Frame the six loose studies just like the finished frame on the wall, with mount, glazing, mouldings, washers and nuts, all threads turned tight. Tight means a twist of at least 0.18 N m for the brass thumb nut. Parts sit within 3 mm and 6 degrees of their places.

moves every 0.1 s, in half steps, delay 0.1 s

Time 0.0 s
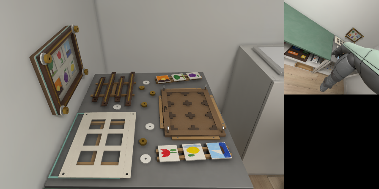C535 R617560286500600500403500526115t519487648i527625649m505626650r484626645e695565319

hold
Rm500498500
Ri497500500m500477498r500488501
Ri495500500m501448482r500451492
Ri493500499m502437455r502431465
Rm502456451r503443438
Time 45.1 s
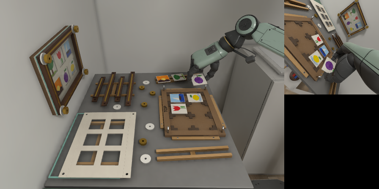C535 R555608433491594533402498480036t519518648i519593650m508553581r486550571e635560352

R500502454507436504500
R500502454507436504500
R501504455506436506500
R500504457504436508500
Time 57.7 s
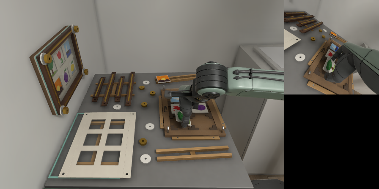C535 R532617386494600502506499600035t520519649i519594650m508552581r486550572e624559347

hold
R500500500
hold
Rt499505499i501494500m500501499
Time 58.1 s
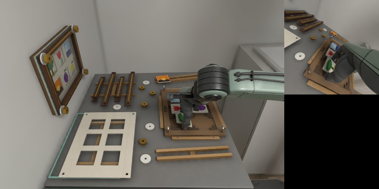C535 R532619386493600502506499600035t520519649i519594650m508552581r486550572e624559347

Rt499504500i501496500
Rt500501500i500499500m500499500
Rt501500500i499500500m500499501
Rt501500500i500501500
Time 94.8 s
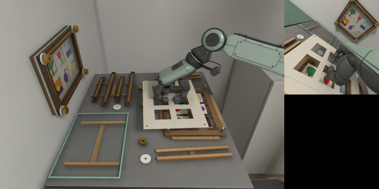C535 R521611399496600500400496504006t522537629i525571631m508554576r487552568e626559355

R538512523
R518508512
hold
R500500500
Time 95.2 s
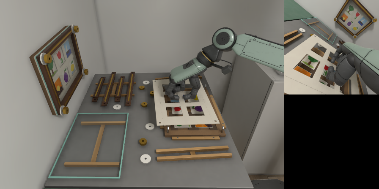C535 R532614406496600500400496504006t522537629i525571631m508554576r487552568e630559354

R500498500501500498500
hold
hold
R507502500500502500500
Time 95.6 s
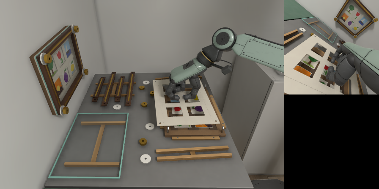C535 R532614406497600501400497504006t522537629i525571631m508554576r487552568e630559354

R516506498
R528510497498504499500
R536510497498506499500
R530510498
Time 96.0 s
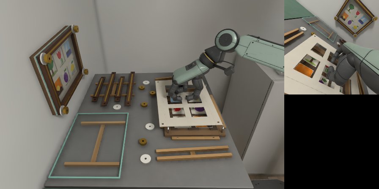C535 R535615405497600500400497506006t522537629i525571631m508554576r487552568e632559352

R518510498498502499500
R508506498
hold
R500500500
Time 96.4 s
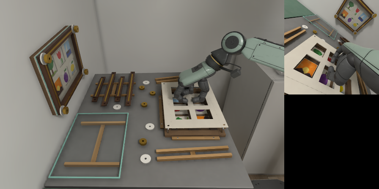C535 R540617405498600499400498508006t522537629i525571631m508554576r487552568e635560349

hold
hold
R500500500501500503500
R500502500t502510496
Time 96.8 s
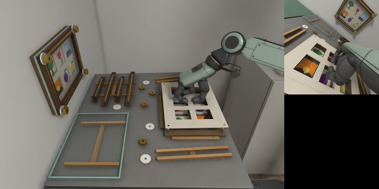C535 R540617405498600499400498508006t522537629i525571631m508554576r487552568e635560349

R500506500
R500508500
R500506500
R500506500
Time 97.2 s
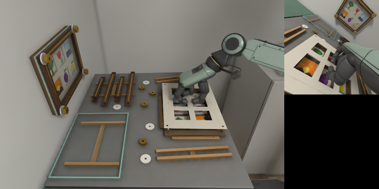C535 R540618405497600499400497508006t523538629i525571631m508554576r487552568e635560349

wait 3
R502506501
hold
R502506501
R500506500
hold
R501506498
hold
hold
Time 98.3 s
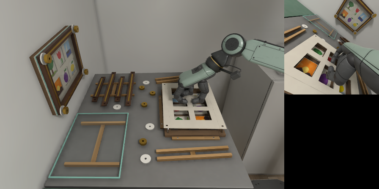C535 R540618405496600499400496508006t523538629i525571631m508554576r487552568e635560349

R502506497
hold
R504506498
hold
R503506499
hold
R502506501
hold
hold
R501506498
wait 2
R501502498
R501496498
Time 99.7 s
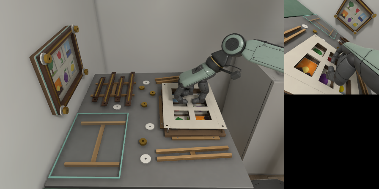C535 R540618405496600499400497508006t523538629i525571631m508554576r487552568e635560349

R500492500
R500490500
hold
hold
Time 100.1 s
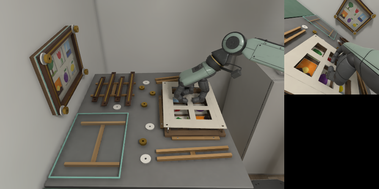C535 R540617405497600499400497508006t523538629i525571631m508554576r487552568e635560349

hold
hold
R499498502498496499500
hold
R497500501498496499500
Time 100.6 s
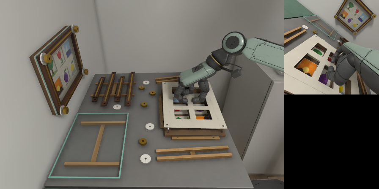C535 R540617405497600499400497508006t523538629i525571631m508554576r487552568e635560350

hold
R500500500
hold
hold
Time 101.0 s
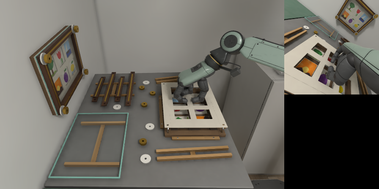C535 R540617405498600498400498505006t523538629i525571631m508554576r487552568e634560350

R500502500
R500504500
R500506500
R501508498
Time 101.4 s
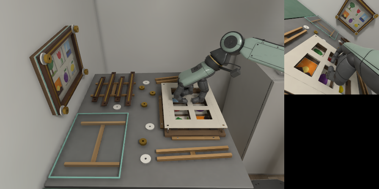C535 R540618405498600498400498505006t523538629i525571631m508554576r487552568e634560350

R501506498
R500504500
hold
hold
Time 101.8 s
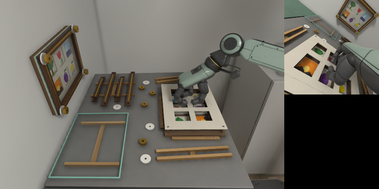C535 R540619405498600498400498505006t523538629i525571631m508554576r487552568e634560350

hold
R500502500
R500506500
R500512500
R502518501
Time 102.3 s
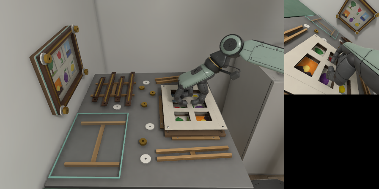C535 R540620405498600498400498505006t523538629i525571631m508554576r487552568e634560350

R502520501
R500518500
R500514500
R500508500
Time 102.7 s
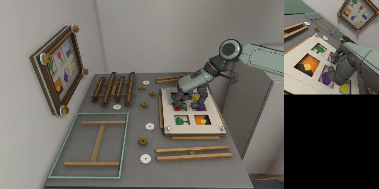C535 R540624405498600498400498505006t523538629i525571631m508554576r487552568e634560351

R500504500
hold
R500500500
hold
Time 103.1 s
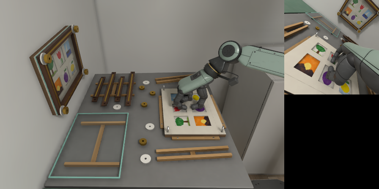C535 R540625405498600498400498505006t523538629i525571631m508554576r487552568e634560351

Rt501507497i500493497
Rt501502499i500498499
Rt500499500i500501500
hold
Rt500499500i500502500
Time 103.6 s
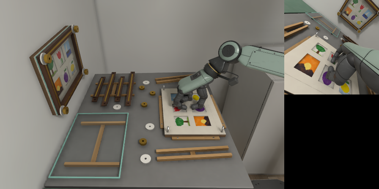C535 R540625405498600498400498505006t523537629i525571631m508554576r487552568e634560351

Rt500497500i500505500m500499504r500498503
Rt500494501i499507500m500499508r500499506
Rt499495500i498507499m500498509r500499506
Rt499498500m500500507r500499507
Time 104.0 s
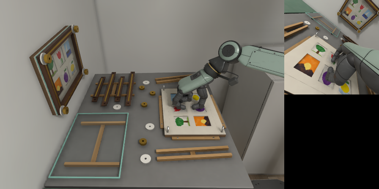C535 R540625405498600498400498505013t523533629i524577631m508552582r487551572e634560351

Ri499502500m500500505
Rr500498504
Rm500500502
Rr500499502
Rr500500501
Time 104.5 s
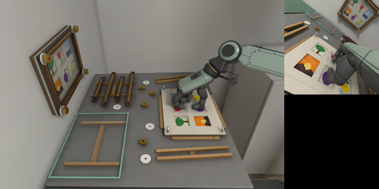C535 R540625405498600498400498505015t522532629i523581631m508552589r487548579e634560351

hold
R500498500t500502500i500498500
R500490500t500505500i500495500
R500478500
R500462500i500495500
R500450500i500495500
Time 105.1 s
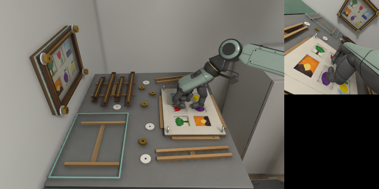C535 R540623405497600498400498505010t522536629i523577631m508552589r487548580e634560351

R500446500t500502500i501495500
R500448500i501495500
R500460500t500503500i500495500
R500474500i500495500
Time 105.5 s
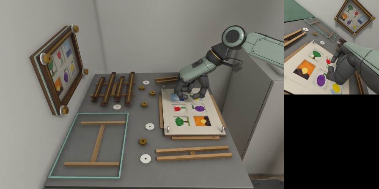C535 R540613405497600498400497505005t522538629i524572631m508552589r487548580e634560350

R500486500t500504500i500495500
Rt500505499i501495499
Rt500505499
Rt500505500i500498500
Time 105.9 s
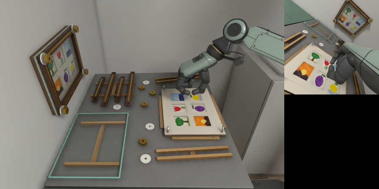C535 R540608405498600498400498505000t522542629i525565631m508552589r487548580e634560351

Ri501493500m499495501r500496502
Ri501503504m499500506r499501508
Ri501508505m499503509r499502508
Rt500502499i501509506m500503509r498502509
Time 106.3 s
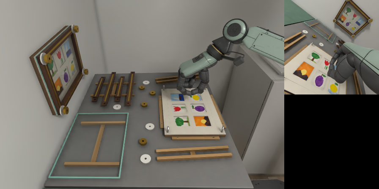C535 R540608405498600498400498505000t522546630i526561632m508549590r487546581e634560351

Ri501506504m500504509r499503509
Ri501504504m500505509r499503509
Ri500504503m499505509r500504509
Ri500503503m499506509r500505509
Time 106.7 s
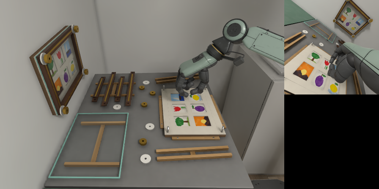C535 R540608405498600498400498505000t522548629i527572639m507555604r485550596e634560351

Ri500503503m500507509r500506508
Ri500503503m500507508r500506508
Ri500503503m501508508r500507508
Ri500504503m499507507r500507508
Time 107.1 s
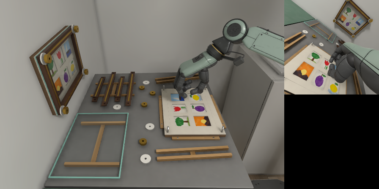C535 R540608405498600498400498505003t522548629i527577643m507563616r485557607e634560351

Ri500504503m500505506r500508507
Ri500505502m499503505r500508507 B500500499
Ri500505502m500502505r500506506 B504500491
Ri500505502m500502505r500504505 B509500478
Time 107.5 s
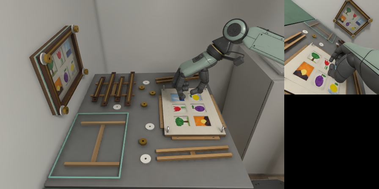C535 R540608405498600498400498505009t522548629i527582647m506571625r485567617e634560351

R499502502m500502504r500502504 B512500469
R498502503i500503502m500502504r500502504 B511500470
Ri500501501m500502504r500502504 B507500482
R501498498m500502504r500502504
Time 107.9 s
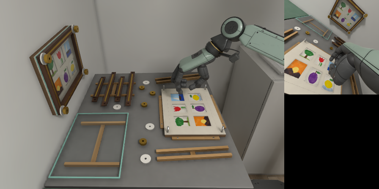C535 R541608413497600498401498512013t522548629i527587649m506573630r485571623e630560353

Rm500502504r500502504
Rm500502504r500502504
Rm500503504r500503504
Rm500503504r500503504
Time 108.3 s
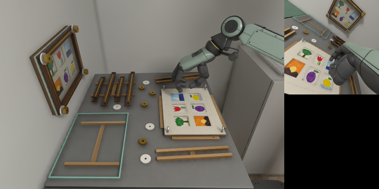C535 R541608415497600498401498514015t522548629i527588650m506576636r485574629e629560353

Rm500503504r500503504
Rm499503504r500503504
Rm499503504r500503504
Rm500503504r499503503
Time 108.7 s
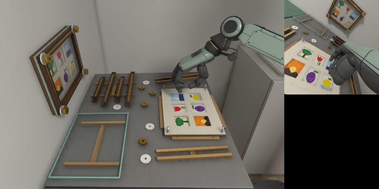C535 R541608416497600498401498514017t522548629i527588650m506580642r485578635e629560353

Rm500503503r499504503
R493494496499508497500m500504503r500504503
R485486490501520496500m500504503r500504503
R476484482499532494500m500504503r500503503
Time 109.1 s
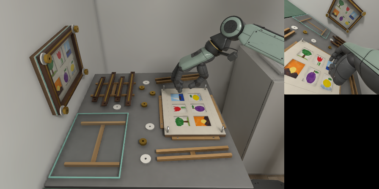C535 R540607415498600498401499516019t522548629i527588650m505585647r484583639e629560353

R468486476497540491500r500503503
R465488474495544489500r500504503
R463492475495548489500r500504503
R463498475495548489500r500504502
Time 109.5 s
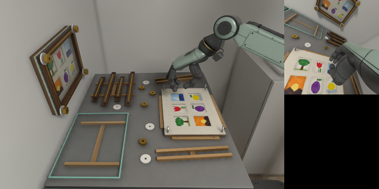C535 R534604410504600495410506544021t522548629i527588650m505588650r484588643e628560352

R462500474494550491500
R460500473491552492500
R459500472491554492500
R457500471488558492500
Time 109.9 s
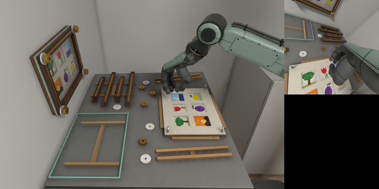C535 R526604405508599488434515574021t522548629i527588650m505588650r484592645e620559355

R455500470486562493500
R456500468486562493500
R456500468486562496500
R456500468487562498500
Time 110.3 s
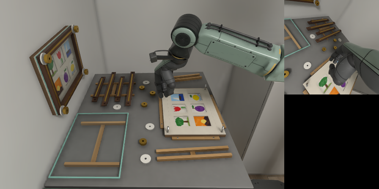C535 R516604397505597475475526593021t522548629i527588650m505588650r484592645e605555357

R456498468486562500500
R457500467484564502500
R459500468483564503500
R459500468484562506500
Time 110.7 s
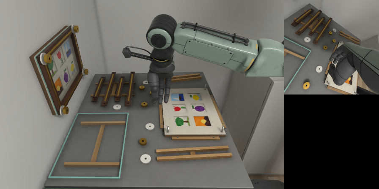C535 R507604391493594466516535592021t522548629i527588650m505588650r484592645e591549359

R460500466486562507500
R461500464487562508500
R460500463489562509500
R460502463491562511500
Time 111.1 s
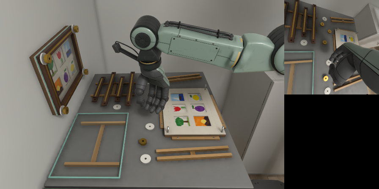C535 R495604382468588465558547566021t522548629i527588650m505588650r484592645e583545359

R460502463491562513500
R461506462491562513500
R465512467494556513500
R472514474496542509500
